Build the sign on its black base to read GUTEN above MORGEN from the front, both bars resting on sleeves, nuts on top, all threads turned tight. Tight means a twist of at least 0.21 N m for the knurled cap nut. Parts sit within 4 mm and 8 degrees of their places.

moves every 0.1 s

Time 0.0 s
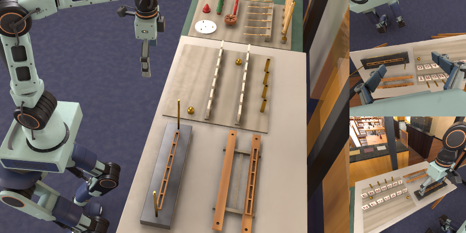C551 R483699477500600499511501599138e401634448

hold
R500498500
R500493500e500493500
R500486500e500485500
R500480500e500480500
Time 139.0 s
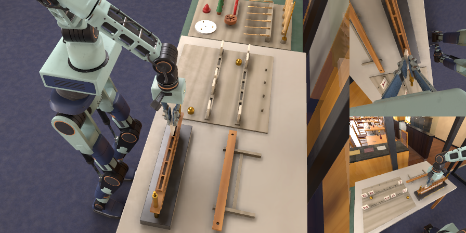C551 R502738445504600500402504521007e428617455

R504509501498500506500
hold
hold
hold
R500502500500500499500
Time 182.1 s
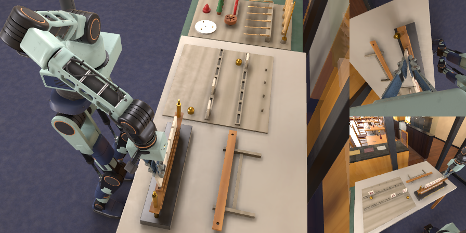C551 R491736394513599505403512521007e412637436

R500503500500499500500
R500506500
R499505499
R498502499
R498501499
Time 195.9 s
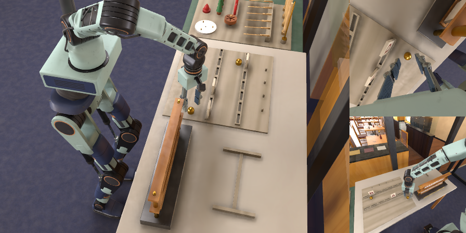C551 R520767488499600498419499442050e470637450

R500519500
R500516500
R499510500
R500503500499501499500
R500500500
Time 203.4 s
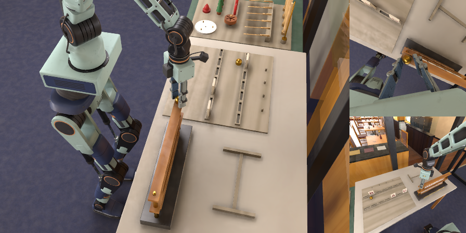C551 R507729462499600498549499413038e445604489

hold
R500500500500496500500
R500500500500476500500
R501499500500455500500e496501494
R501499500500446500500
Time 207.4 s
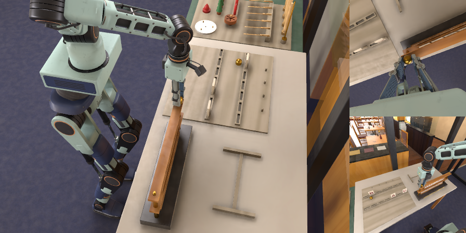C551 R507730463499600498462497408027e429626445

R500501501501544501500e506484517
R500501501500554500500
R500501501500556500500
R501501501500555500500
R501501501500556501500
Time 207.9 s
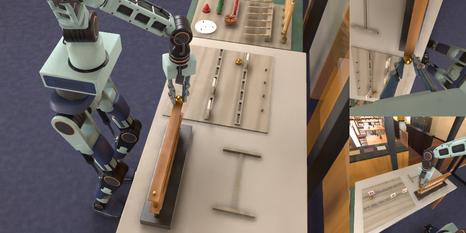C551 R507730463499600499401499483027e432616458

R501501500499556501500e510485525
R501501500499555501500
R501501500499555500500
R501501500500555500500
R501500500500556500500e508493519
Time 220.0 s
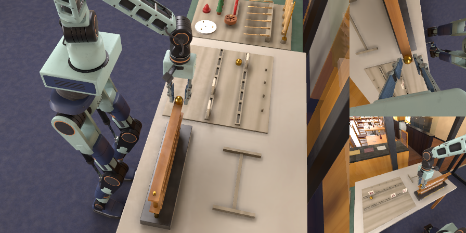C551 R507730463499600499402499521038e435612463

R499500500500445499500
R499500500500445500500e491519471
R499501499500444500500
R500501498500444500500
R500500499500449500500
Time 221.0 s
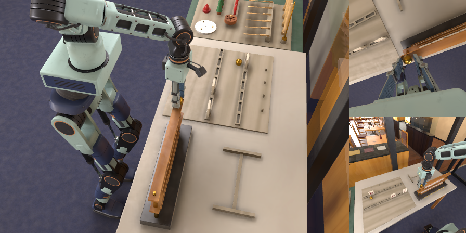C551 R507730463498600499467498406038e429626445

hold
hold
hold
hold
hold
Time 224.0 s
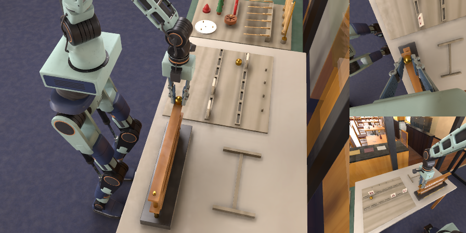C551 R507730463500600499594500466026e445604487

R499500500500556500500e500500505
R499500500500552500500
R499500500500533500500
hold
hold
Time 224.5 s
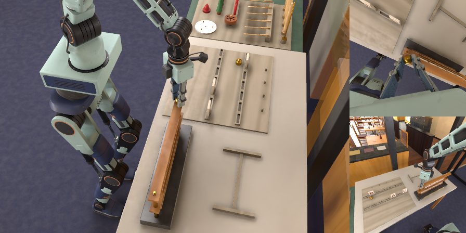C551 R507730463500600499549499413026e445604490

hold
R500500499500500500512
hold
hold
hold
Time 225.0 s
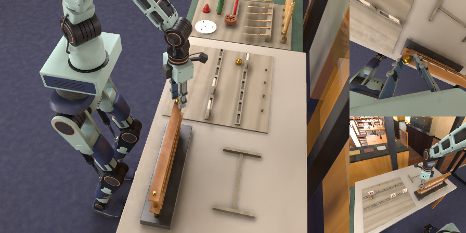C551 R507730462500600499548499412038e445604489

R500500501500488500500
R500500500500466500500
R500500499500451500500
R501500499499446500500
R502500500499444500500e497501491
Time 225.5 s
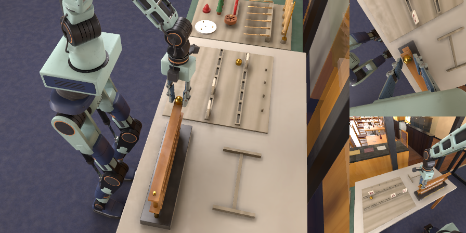C551 R507730462500600499595499468038e444604488

R501500500500445500500
R501500499500444500500
R501500501500444500500
R501500501500444500500
R501500501500444500500
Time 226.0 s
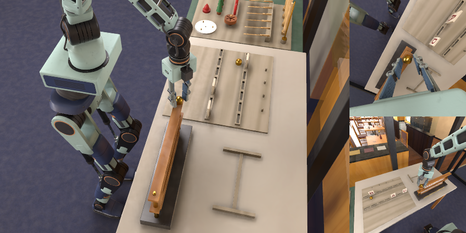C551 R508730462500600499575500566038e443605483

R501500501500445500500
R500500501499445500500e495503488
R500500501499445500500
R500500501500445500500
R500500501500444500500
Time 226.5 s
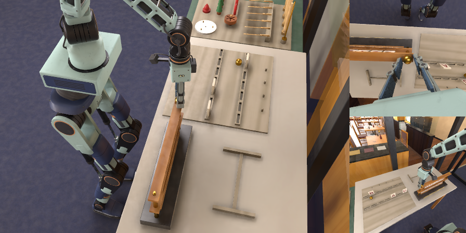C551 R508730463500600499491501600038e440606478

R500501501500445500500
R499500501500445500500e492507481
R499500500500445500500
R499500500500445500500
R499500501499445500500
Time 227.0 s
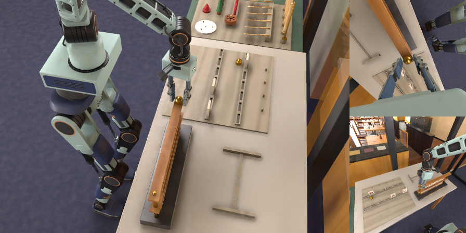C551 R507730463499600499406499533038e436610468

R499500500499445500500
R499501500500445500500e490515472
R499501500500445500500
R499500500500445500500
R499500500500445500500
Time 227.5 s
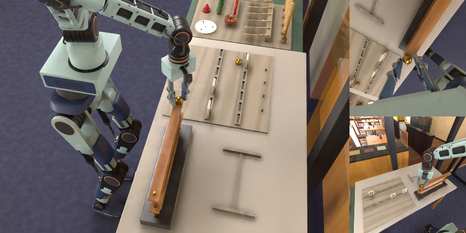C551 R507730463499600498424498435038e431618454

R500500499500444500500
R500501499500457500500
R500500499500480500500
R500500500
hold
hold
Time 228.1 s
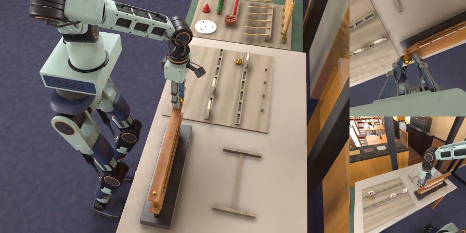C551 R507731463499600498464498407038e429625446

R500500500500500500462
hold
hold
hold
R500500500
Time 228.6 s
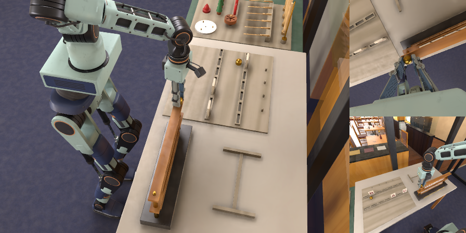C551 R507731463499600498464498407026e429625446

hold
R500500500500513500500
R500500501500535500500
R500500501500549500500e506482521
R500500501500554500500
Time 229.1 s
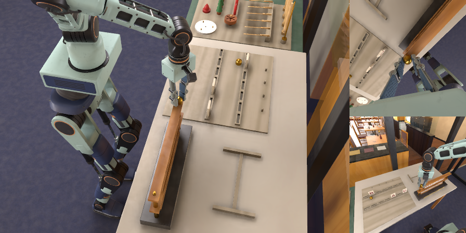C551 R507731463499600498421498439026e431620452

R501500501500555501500
R501500501500555501500
R501500500500556500500
R501500500500555500500
R501500500500555500500e509490522
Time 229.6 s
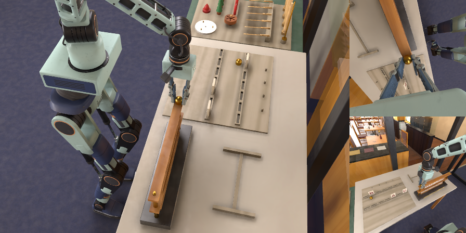C551 R507731463499600499407500537026e436611466

R501500500500555501500
R501500500500555501500
R501500499500555500500
R501500499500556500500e506496514
R501500499500555500500
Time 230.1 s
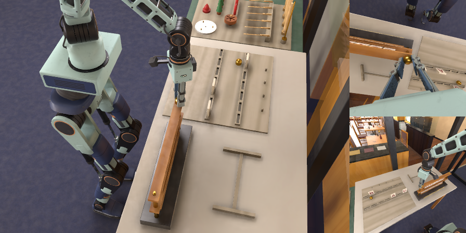C551 R507730463500600499475501597026e440607476

R500500499500555500500
R500500499500555500500
R500500499500555500500
R500500499500556500500e504499507
R500500499500556500500
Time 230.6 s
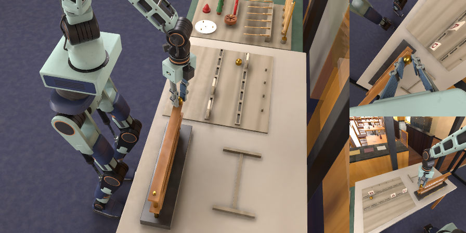C551 R507730463500600499578501563026e443605483

R499500499501555500500
R499500499501555500500
R499500499500557500500
R499500500500557500500
R499500501500557501500e502499505
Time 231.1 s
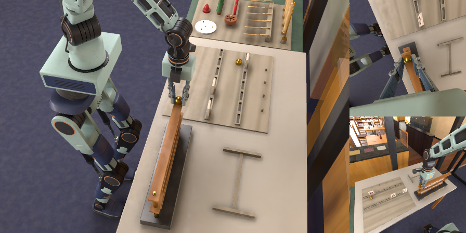C551 R507730463500600499594500465027e445604487

R499500500500556500500
R499500500500556500500
R500500501500543500500
R501500501500521501500
R500500500500506501500
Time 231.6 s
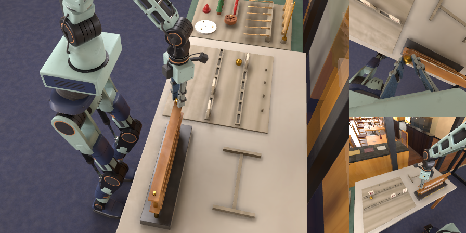C551 R507730463500600499548499412026e446604490

hold
hold
R500500500500500500518
hold
hold
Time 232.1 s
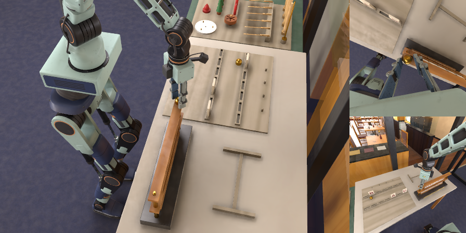C551 R507730463500600499548499412044e446604490

hold
hold
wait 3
R500492500500500500506
R501484500
R504480504
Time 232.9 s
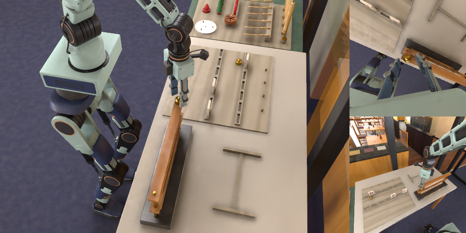C551 R507727463500600499548499412050e444603491

R509484511500498500500
R519493523500493500500
R527501533500487500500
R532508540500478500500e520507492
R534512542500469500500
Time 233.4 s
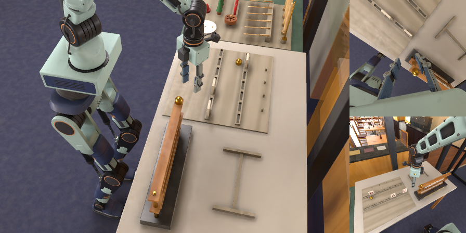C551 R520725478500600498569499428050e448604492

R532514542500465500500
R532516544501464499500
R531517543501465499500
R530518542501464499500
R530519543500464499500e535521494
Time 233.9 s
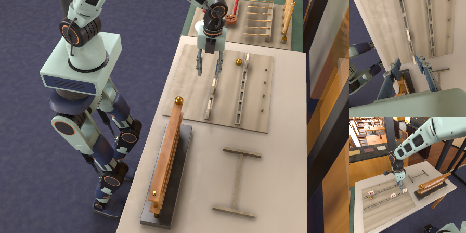C551 R536733499500600499598500480050e466612488

R529520543500464499500
R528521543501464499500
R528521544501464499500
R528521544500464499500
R528521543500464499500
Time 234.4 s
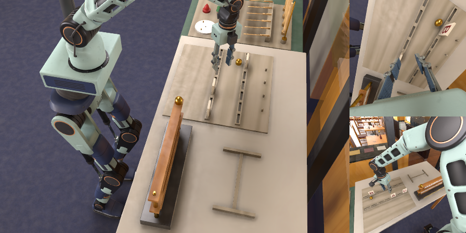C551 R553745525500600498585501553050e486627489

R527522543500464499500e535536511
R528522544501464499500
R529522543501464499500
R529522543500466499500
R529523540500472499500
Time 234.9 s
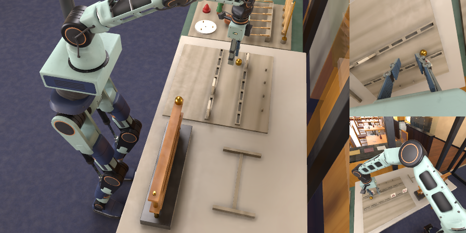C551 R569757548500600499535501594050e504648499

R528524537501479499500
R523522528501488499500
R516516519500496498500
R508507509
hold
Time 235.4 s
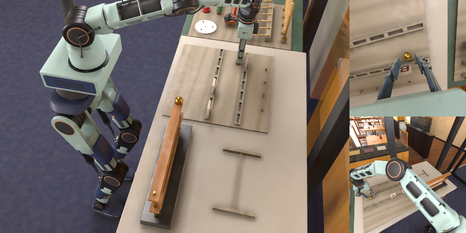C551 R578765559500600499519501598050e511664512

hold
hold
R500508500500500500500
R500516500500499500500
R500520500e504514498
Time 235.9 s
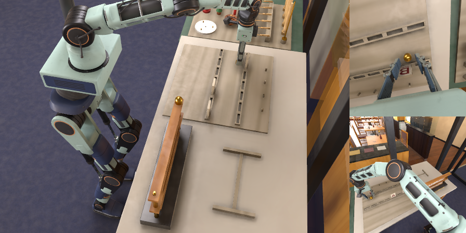C551 R578768559501600499519501598050e512666512

R500517499e504513497
R500510499e502507499
Re500501500
R500500501
hold
R500500500500500500460
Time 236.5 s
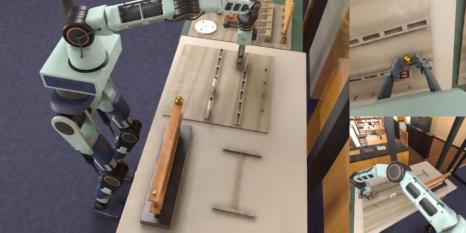C551 R578773559501600499519501598050e513669511

R500500500500500500460
R500500500500500500460
R500500500500500500460
hold
hold
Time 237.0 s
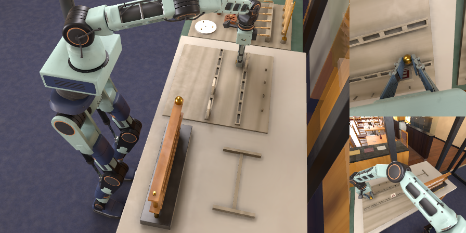C551 R578773559501600499519501598026e513669511

R499499500
R499492498
R498484494
R492482481500499501500
R486485467500497501500
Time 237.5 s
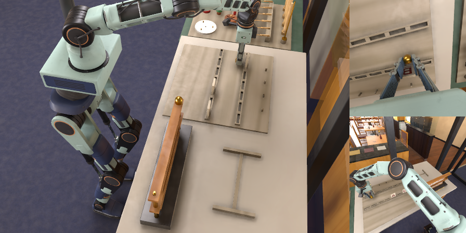C551 R576768555501600499518501598026e511664508

R483486456501494500500
R480486452501491500500
R478486450500487501500e483476457
R478486449499484502500e481480458
R479485449499482501500e478481460
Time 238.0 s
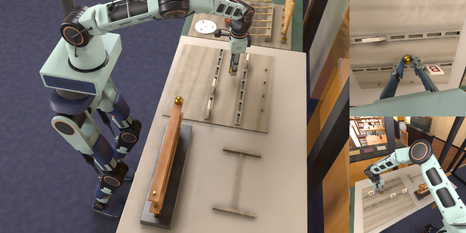C551 R565761530501600499499501600026e502649486

R479485450500480501500
R479485450500480501500
R479486451500481501500
R479486451500481501500e471488466
R479485451499481501500e470490467
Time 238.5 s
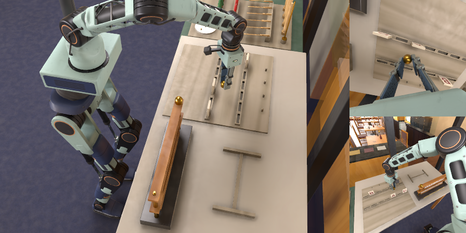C551 R553753503501600499463501593026e487640466

R478485450499481501500
R478485450500480501500
R479486452500480501500
R478486451500481500500e465495475
R478485451500481500500e464497476
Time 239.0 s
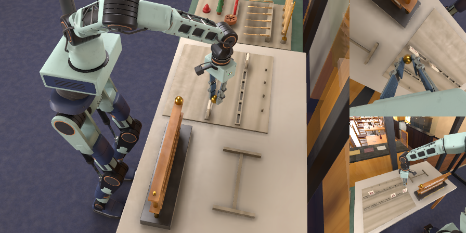C551 R541746476500600499432501573026e468635451

R478485451500481501500e465499478
R478486451500480501500e466500481
R478486450500480500500e465500483
R478485451499481500500e466501485
R477485451499481500500e468503486
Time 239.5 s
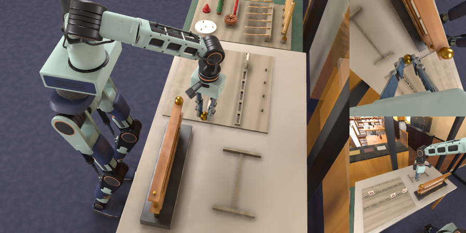C551 R528738450499600499410500544026e448635441

R477486451500480501500e469505487
R477487450500480501500e471507488
R477487450500480500500e473508489
R477487451499480500500e474508491
R476487451499480500500e476509491
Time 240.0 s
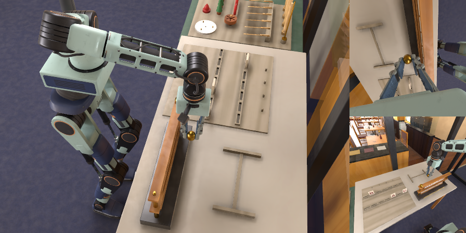C551 R515730424498600500400498509026e432639434

R476488451499481500500
R475489451500481500500
R475490451500481501500
R475491451499483501500e487514492
R474494452499485500500
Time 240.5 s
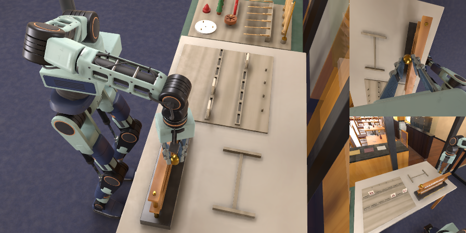C551 R502724398498600500403498474026e422645430

R472497452499488500500
R472500455499493500500
R477504465499496500500
R483506477
R491504488
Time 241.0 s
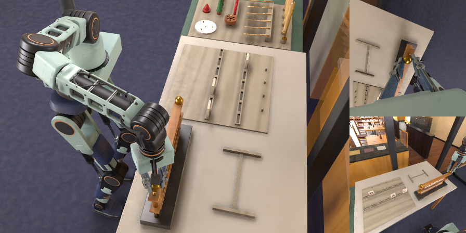C551 R489724378498600500408498462026e418651427

hold
hold
hold
R500503501
R501506501
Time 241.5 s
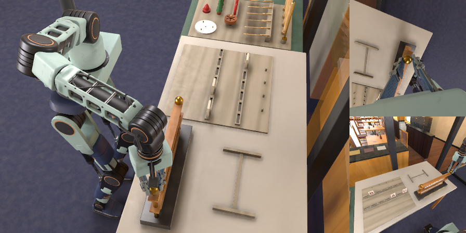C551 R488725376498600499408498462026e418651427

R501507500e498507497
R501506500e498507497
R500506500e499503499
R500506500
hold
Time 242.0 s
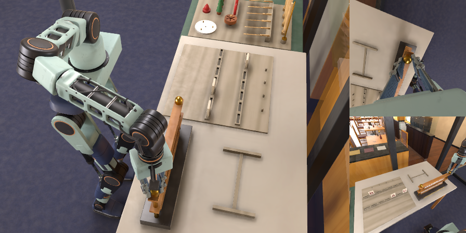C551 R488729376498600499408498462026e417653426

R499502501
hold
hold
R500501501500523500500
R501501500500546500500
R501501500500556501500e507491504
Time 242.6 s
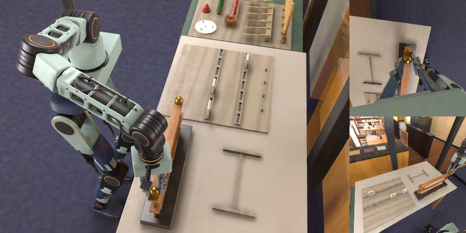C551 R488729376498600499401498484026e419650427

R501501500500556500500
R501501500500555500500
R501501499500556501500e508491505
R501501499500556501500
R500501499500556500500
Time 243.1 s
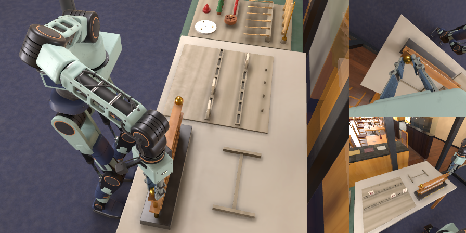C551 R489729376498600499445500584026e422645430

R500501499500555500500e508491505
R500501499500556500500
R499501499500555500500
R499501499500556501500e509492505
R499501499500555501500
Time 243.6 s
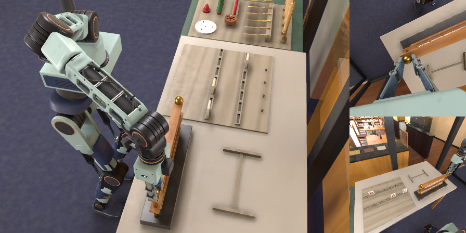C551 R489729375499600499535501594026e427640433

R499501499500555500500
R498501499500556500500e509491507
R498501500500555500500
R498501500500555500500e509492507
R498501500500555500500
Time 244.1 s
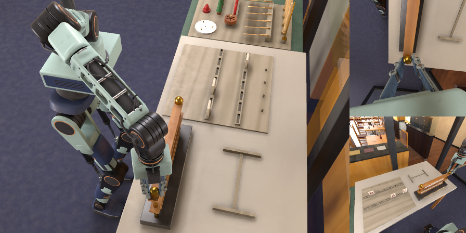C551 R489729375499600499599501517026e432635437

R498501501500556500500e509493507
R498501501500556501500
R498501501500556501500
R499501501500555500500e510493507
R499501502500555501500
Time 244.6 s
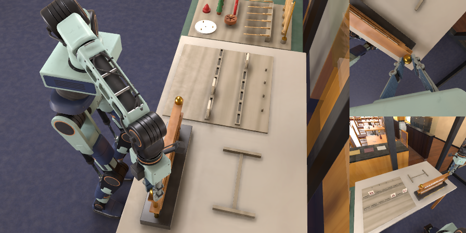C551 R488729375499600499555500417026e438631441

R499501502500555501500
R499501502500556501500e511495507
R500501502500552500500
R500500501500532500500
hold
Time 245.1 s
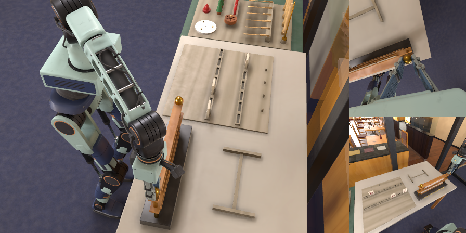C551 R488728376499600499469499405026e443629444

hold
hold
R500501500500500501512
hold
R500500500500500500500
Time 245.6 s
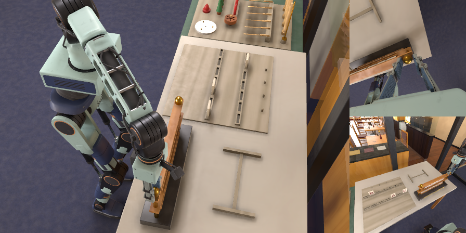C551 R488729376498600499468499405038e444629444

hold
R500500500500487500500
R501500499500465500500
R501500498500450500500e488505493
R500500499500445500500
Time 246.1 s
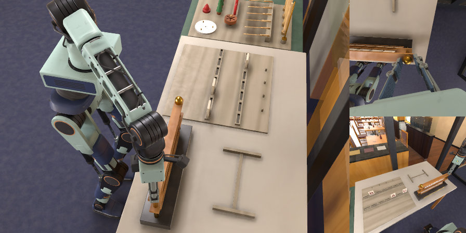C551 R488729375499600499521499402038e441630443

R500500499500445500500
R501500499501444500500e487508491
R501500499501444500500
R500500499500444500500
R501500500500444500500e488507492
